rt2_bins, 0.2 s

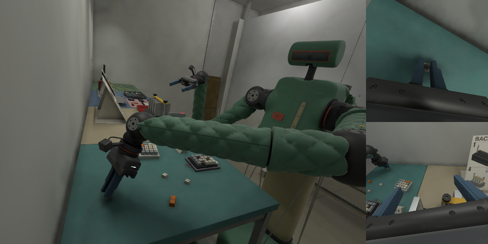R 564 -468 295, 93 13 -35, 18 -98 12, 110. L 1017 -5 30, 43 7 -90, 16 -99 0, 14. Base. Camera 1095 441 391, -54 -80 -28, -84 51 15

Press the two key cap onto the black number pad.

0 128 128 128 128 128 128 0 102 124 143 126 128 100 230 128 128 128
